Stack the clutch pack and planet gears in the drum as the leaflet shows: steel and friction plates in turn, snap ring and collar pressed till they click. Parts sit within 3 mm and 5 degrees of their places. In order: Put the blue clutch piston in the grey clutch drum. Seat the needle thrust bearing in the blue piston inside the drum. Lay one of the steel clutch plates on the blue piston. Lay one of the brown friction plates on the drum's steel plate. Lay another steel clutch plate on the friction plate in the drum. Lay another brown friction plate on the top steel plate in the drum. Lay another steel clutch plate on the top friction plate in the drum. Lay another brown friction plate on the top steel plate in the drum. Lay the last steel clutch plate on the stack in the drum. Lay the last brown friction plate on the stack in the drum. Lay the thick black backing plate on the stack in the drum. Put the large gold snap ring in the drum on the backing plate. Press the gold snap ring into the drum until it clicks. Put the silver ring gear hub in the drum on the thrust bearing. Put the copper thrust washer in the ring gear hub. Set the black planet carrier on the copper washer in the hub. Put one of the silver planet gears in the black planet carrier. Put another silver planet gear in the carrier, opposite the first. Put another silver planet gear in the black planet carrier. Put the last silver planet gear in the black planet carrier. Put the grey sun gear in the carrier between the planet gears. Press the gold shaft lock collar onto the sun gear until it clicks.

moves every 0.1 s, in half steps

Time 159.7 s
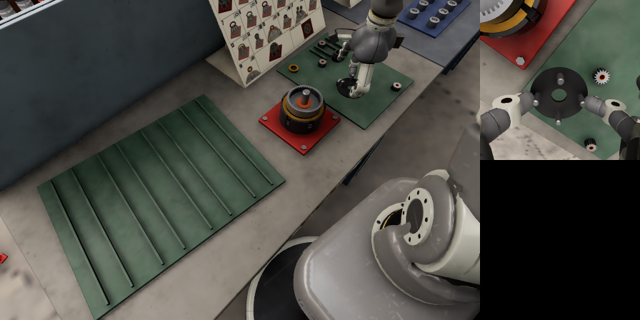C560 R576644395500600500514500599058t500457670i530600675m500539672r470603673e579504328

R424434468500490500500
R420438466500490500500
R418442464498490500500
R416448463498490500500
R416456463498490500500
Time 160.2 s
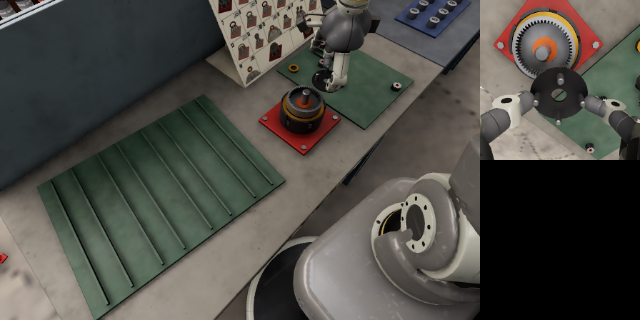C560 R553628385500600501504499600058t500457670i530600675m500539672r470603673e570494312

R428476468498492502500
R445498477498494502500
R467518488
R484526495500498500500
R494518496
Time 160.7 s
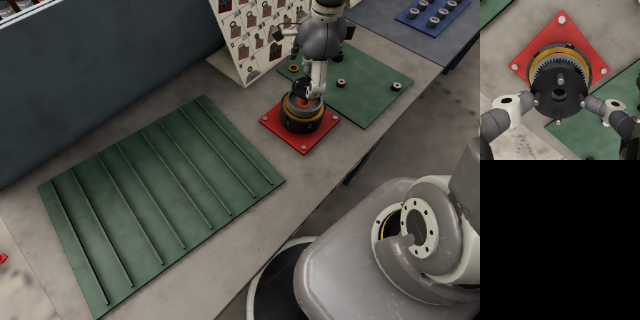C560 R543630380501600500500500600058t500457670i530600675m500539672r470603673e566494311

hold
hold
hold
R502502502
R502504502
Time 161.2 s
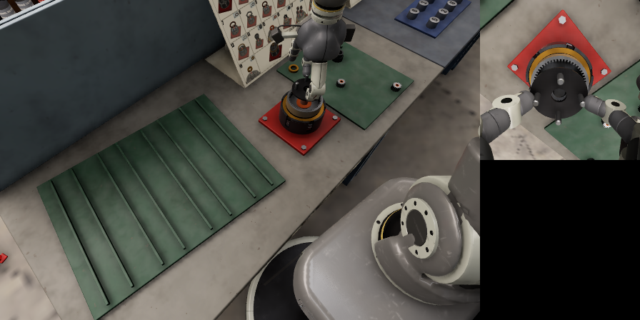C560 R543630380500600500500500600058t500457670i530600675m500539672r470603673e566494311

R502508502e507504510
R500512500
R500520500
R500526500
R500530500
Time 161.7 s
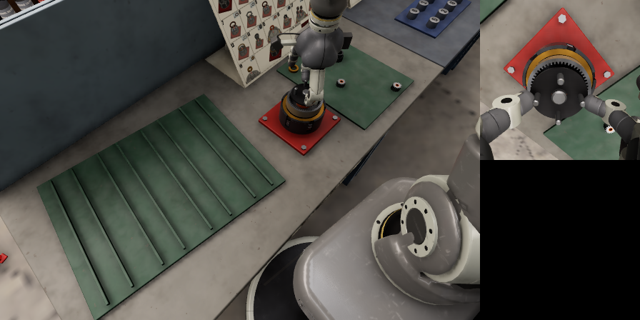C560 R543635380500600500500500600058t500457670i530600675m500539672r470603673e567496315

R500534500t500513497m500479493r500504498
R500522500t500505499m500492498r500501499
R500504500t500499501m500501501r500499500
R500482500t500499502m500501503r500499501
R500470500r500496502
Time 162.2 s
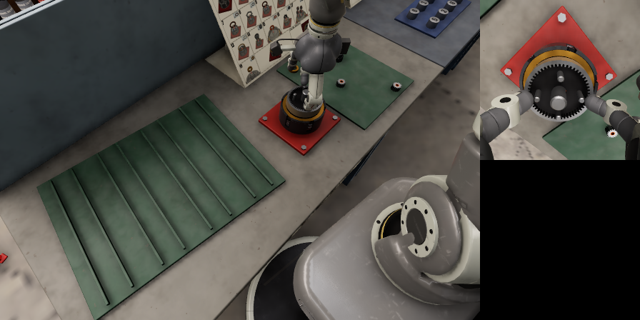C560 R543637380500600500500500600062t500455671i530600675m500541674r470604673e567497317

R500478500t500500502i500502499r500498501
R500492500t500499501i500513492m500501500r500511492
R500500500i500518488m500502500r500516489
Rt500499500i500518487m500503500r500519487
Ri500512491r500513490
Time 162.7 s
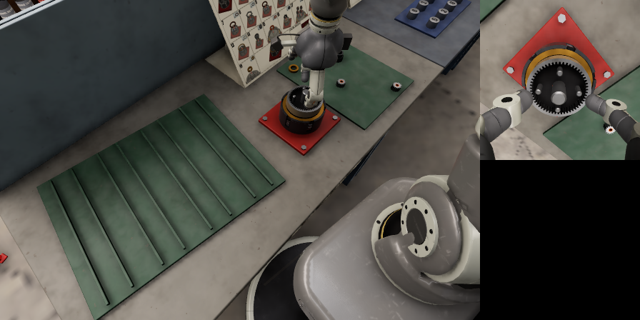C560 R543636380500600500500500600064t500454673i530615665m500542674r470615665e567496315

Ri500508493r500508493
R502490502i500505496m500501500r500505496
R506474506500504500500i500503497
R521466519500516500500t500505493i500502498m500493487
R542472538498530500500t500511486m500489485
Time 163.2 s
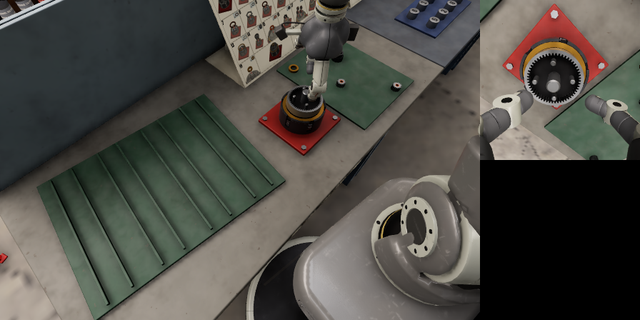C560 R546630383500600500509500600058t500457670i530621660m500538668r470625657e567495313

R559490557498542502500t500511486m500489488
R572512570500552500500t500508491m500491496
R578526574500558500500t500504496m500496499
R578536572500558500500t500503499m500496500
R576546568502554498500t500502501
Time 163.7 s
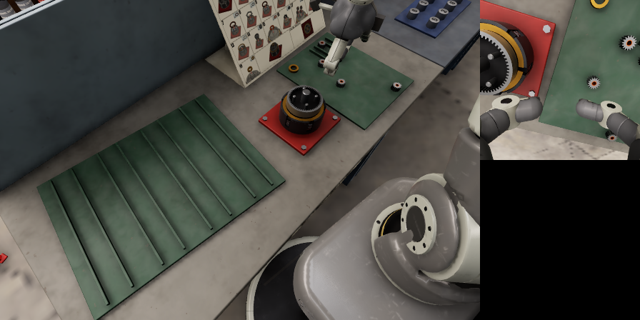C560 R567636403500600499557501582036t500468656i530620661m500528660r470625657e571502326

R569558564502548498500t500494506i500504496m500495499e521546565
R553566553502540500500t500502501i500503497m500499500
R540570538502528500500
R523564521502516498500i500503497
R510552509504508498500i500503497m500501500
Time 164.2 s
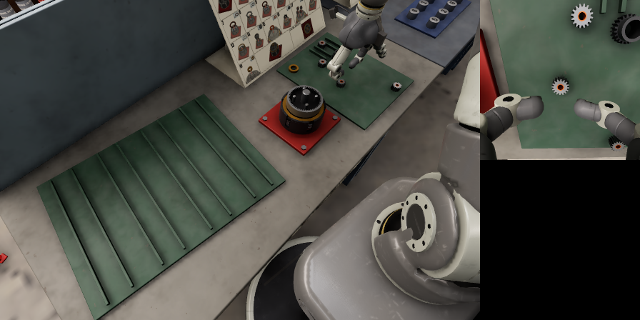C560 R578653414500600499578501562033t500470658i530618662m500526660r470625657e575515343

R502534504i500503497
R500514500502500500500i500507494
hold
hold
R498500500i500503497
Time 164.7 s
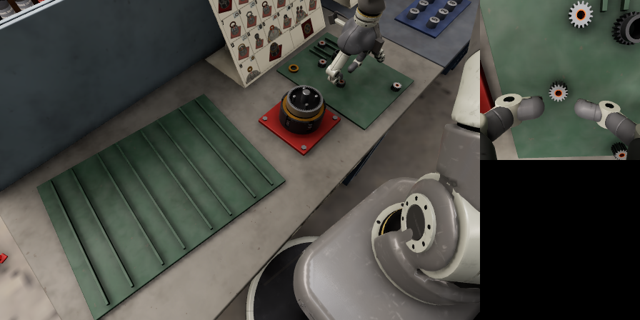C560 R578656414500600500579500562033t500470658i530624658m500527660r470625657e575517345

R498508500
R498524498
R500532498
R500530498
R500518500
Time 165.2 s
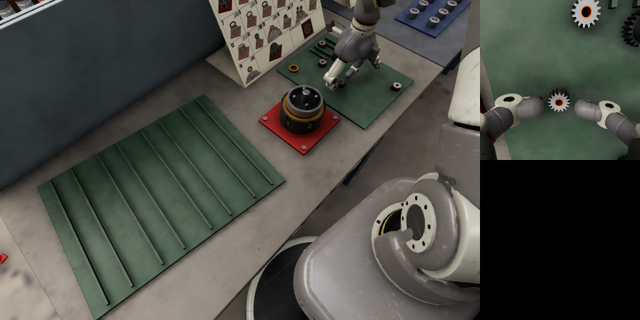C560 R578663413500600500578501562033t500470658i530625657m500527660r470625657e575520347

hold
R500500500
Rt500504500m500496500
Rt500505500m500495500
Rt500505500m500495500
Rt500504500m500495500
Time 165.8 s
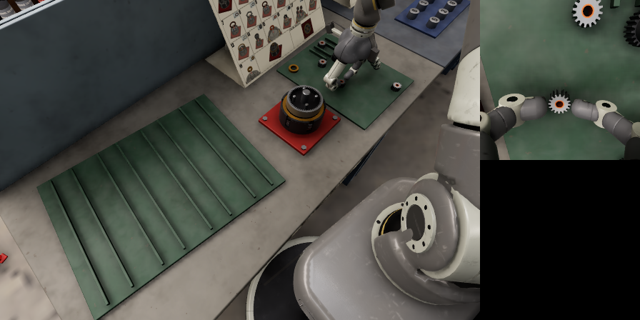C560 R578663414500600500578500562025t500474658i530625657m500523660r470625657e575520348

Rt500503500m500495500
Rt500503500m500495500
Rt500503500m500495500
Rt500504500m500501500
Rt500500499m500499499
Rt500502498i500498502m500494497r500499501
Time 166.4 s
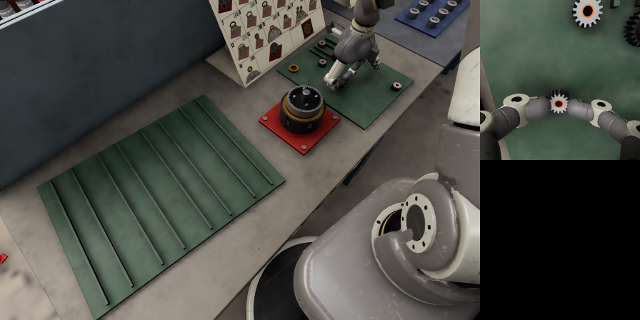C560 R578663413500600500578500562017t500478658i530625657m500518660r470625657e575520348

Ri500494505r500497503
R500498500t500502499i500493506r500496504
R500494500i500494505r500496504
R500490500t500504498i500494505m500494498r500496503
R500488500t500505498i500495504m500493498r500497503
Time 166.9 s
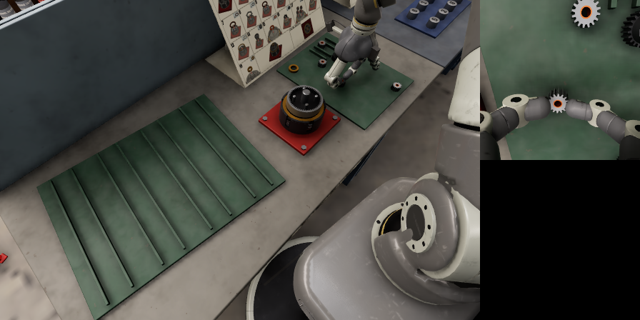C560 R578661414500600500578500562016t500477658i530616664m500516660r470619662e575519347

R500486500i500496503m500492497r500497503
R500486500t500506497m500491496r500494504
Rt500507497i500497502m500490495r500496503
Rt500508496i500497502m500489494
Ri500496503
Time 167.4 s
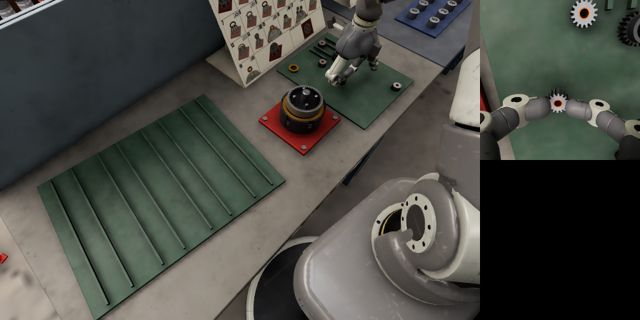C560 R578659414500600500578500562015t500478658i530612667m500516660r470610669e575518346

Rt500509496i500495503m500488494r500502498
R498496498500498500500m500487493
R493480490500492498500t500509495m500486493r500502499
R483462479500486498500t500510495i500496502m500485492r500503498
R466444460500470500500t500510494i500494503r500503498
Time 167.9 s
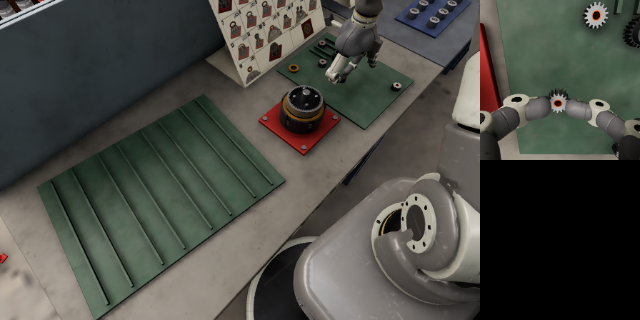C560 R575654410500600500573500569015t500478659i530605671m500516661r470609670e574515343

R451434443500456500500t500511494i500494503m500484491r500501499
R444430433500448500500i500493503
R436430426498444500500i500494503r500500499e496446422
R436436424498442500500
R438444425498442500500
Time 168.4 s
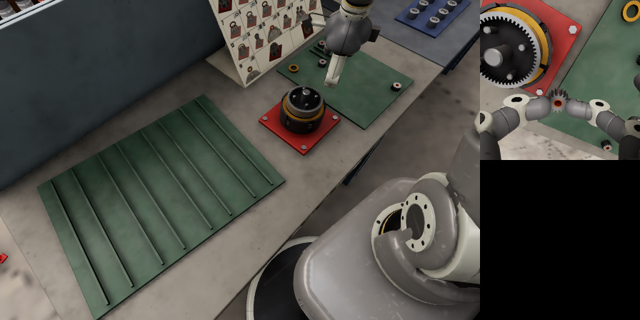C560 R561637393501600502534498594015t500478659i530597675m500516661r470604673e572499322

R442464433496448500500i500498501r500504497
R453488445496456500500
R470514466496472500500
R485528483498486502500
R494522494
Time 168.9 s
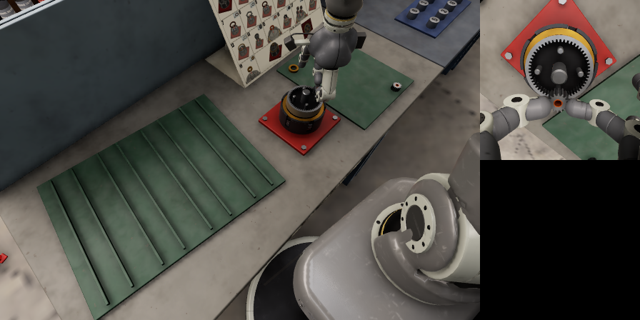C560 R550636380500600500499500600015t500478659i530595676m500516661r470602674e569495314

hold
hold
R500500500
hold
hold
R500500500
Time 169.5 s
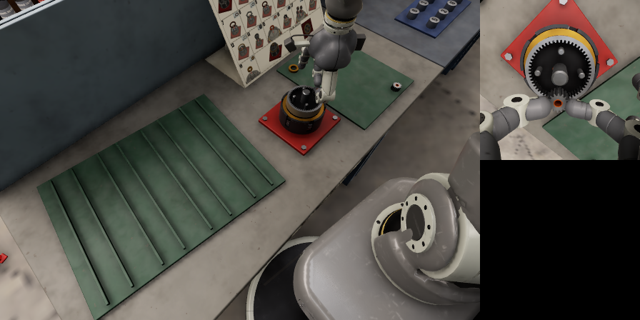C560 R550636380500600500500500600015t500478659i530595676m500516661r470601674e570495315

R502504502
R502508502
R500512500
R498514500
R500516500
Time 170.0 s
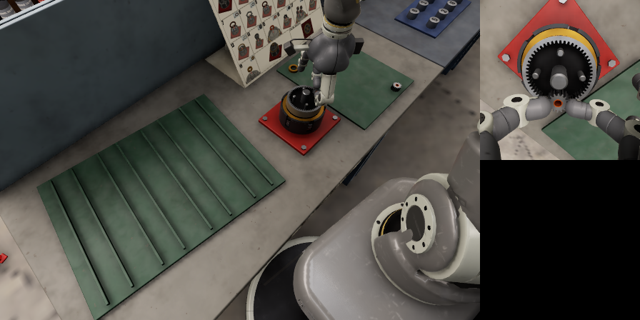C560 R550639381500600500500500600015t500478659i530595676m500516661r470601674e570496317

R500520500
R500522500t500508496m500487494r500505497
R500514498t500503498m500496498r500502499
R500504500t500499500m500501500r500501500
Rt500498500m500502500r500499500
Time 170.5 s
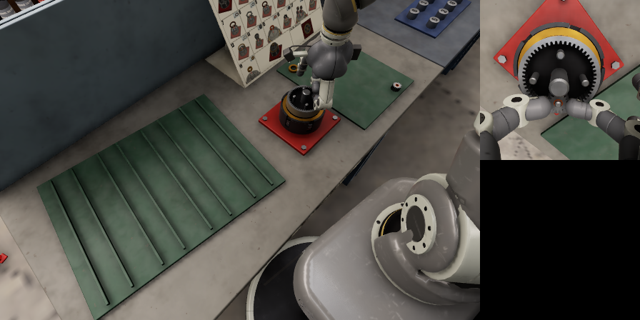C560 R550643381500600500500500600016t500478659i530595676m500517661r470602674e569498320

Rt500496500m500504500
Rt500494500i500505497m500508500r500504498
Rt500496500i500516491r500513492
Ri500517491r500515490
Rt500500499i500516490r500514489
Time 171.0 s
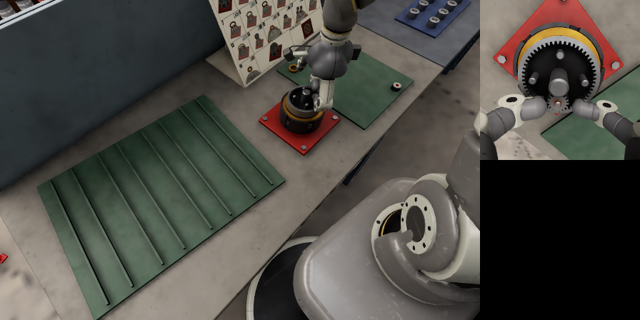C560 R550643381500600500500500600028t500473658i530610668m500524661r470614666e569498320

Ri500514490r500510492
Ri500512491r500509492
Rr500509492
Ri500504496r500505496
Rr500505496
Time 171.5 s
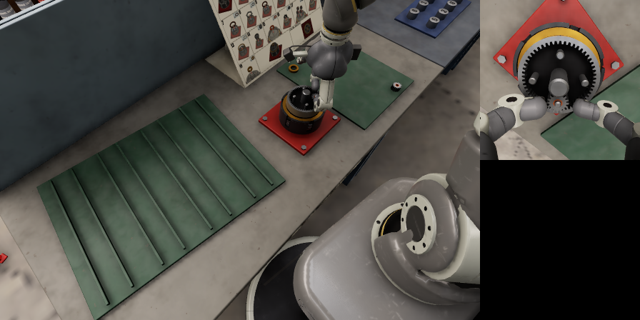C560 R550643381500600500500500600028t500473658i530623658m500525661r470621660e569498320

Ri500501499r500505496
R500496500
R500480500
R500464500
R508462502
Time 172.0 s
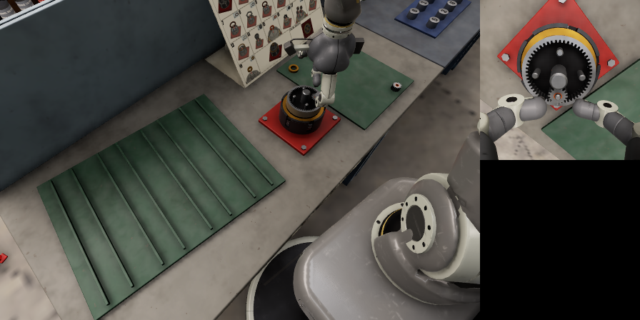C560 R550637381500600500500500600028t500473658i530625657m500525661r470625657e569496317

R520472507t500498500m500502499
R545488518498504500500
R571502530
R590514537500504500500m500501500
R598522539500504500500
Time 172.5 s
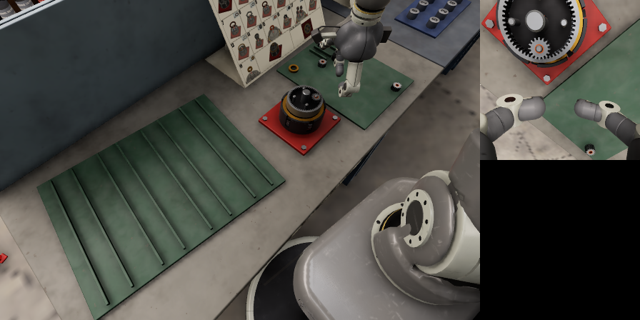C560 R568637388500600500503500600032t500471657i530625657m500526660r470625657e574497318

R600526541500504500500
R602528544500506498500e548528539
R602530542
R602530542502504500500
R600530541502504500500
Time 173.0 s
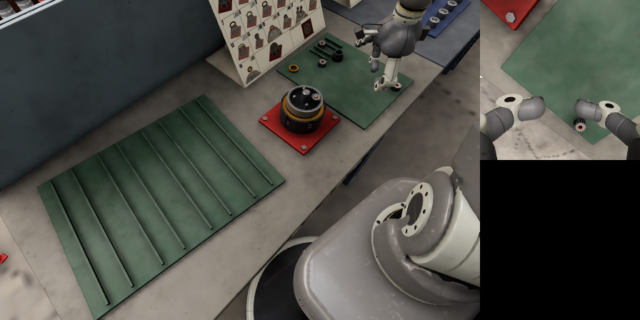C560 R596645400499600499507501600032t500471657i530625657m500526660r470625657e588506329

R600532539502504498500
R596534539502504498500
R586536535502504498500
R561534523
R533530514502502500500
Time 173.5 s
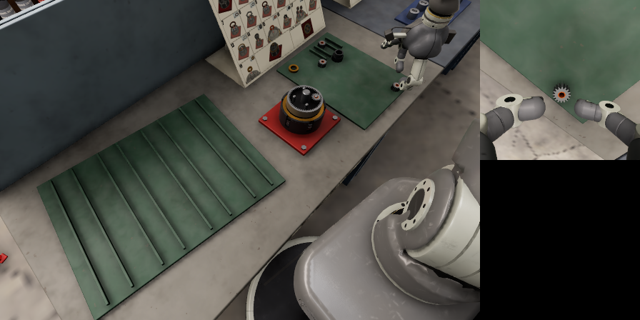C560 R618655409500600499510501600032t500471657i530625657m500526660r470625657e599517338

R514516507
R504504502
R498500500500500498500
hold
hold
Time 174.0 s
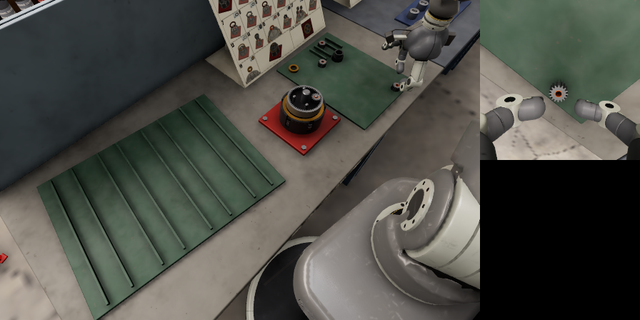C560 R619656409500600500510500599032t500471657i530625657m500526660r470625657e600519340

R500516498
R500530498
R500532500
R500524500502500500500
R500514500
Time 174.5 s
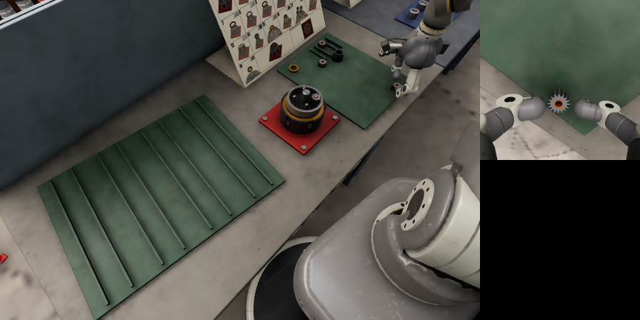C560 R619663409500600500510500599032t500471657i530625657m500526660r470625657e601522342

hold
hold
Rt500505500m500496500
Rm500495500
hold
Rt500503500m500495500
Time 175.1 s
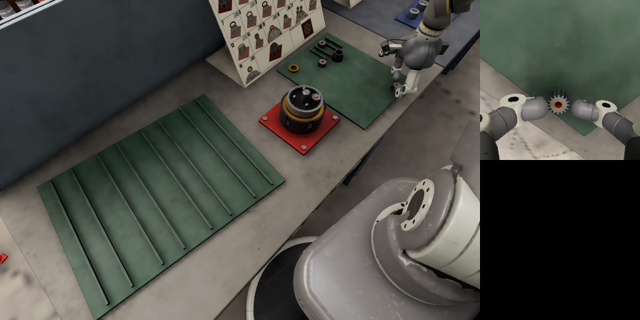C560 R619663409500600500510500599024t500475657i530625657m500522660r470625657e601523343

Rt500502500m500495500
Rt500503500m500495500
Rt500503500m500495500
Rt500504500m500495500
Rt500499500m500499500
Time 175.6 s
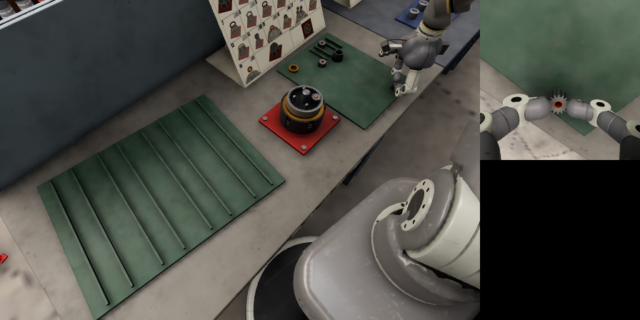C560 R619663409500600500510500599016t500478658i530625657m500517660r470625657e601522342

Rt500502498i500497502m500496497r500497503
Ri500494505r500494505
R500498498t500504498i500493506m500495498
R500494498m500494498
R500490500t500505498i500493505m500493497r500494504
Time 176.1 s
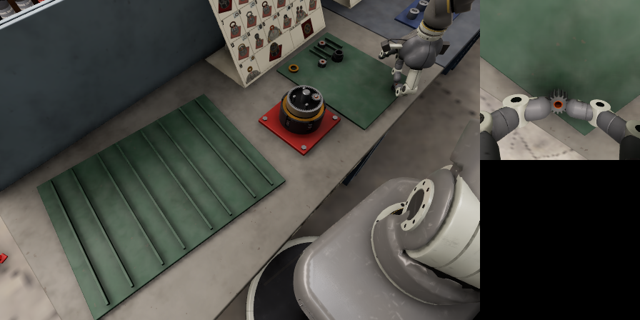C560 R619663409500600500510500599016t500478658i530619662m500517660r470619661e601522342

R500486500i500494504m500492497r500493505
R500486500t500506498i500494504m500491496r500492506
R500488500t500506497i500495504r500494504
R500492500t500507497i500494504m500489495r500494504
Rt500508496i500494503m500489494r500495503
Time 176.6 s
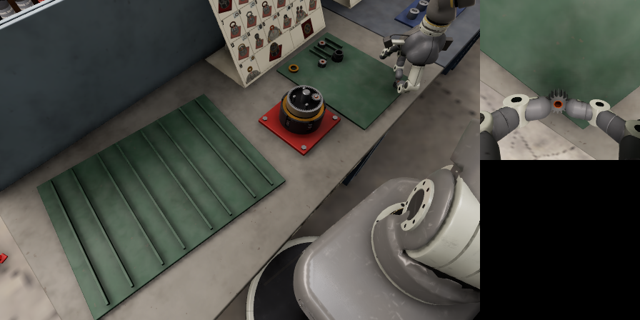C560 R619659409500600500510500599015t500478658i530611668m500516660r470610668e601520341

Ri500496502m500488494r500495503
Ri500496502m500487493r500495503
R498496500t500509496i500496502m500486493r500495503
R486484495t500510495i500495503m500486492r500495503
R470470490500498500500
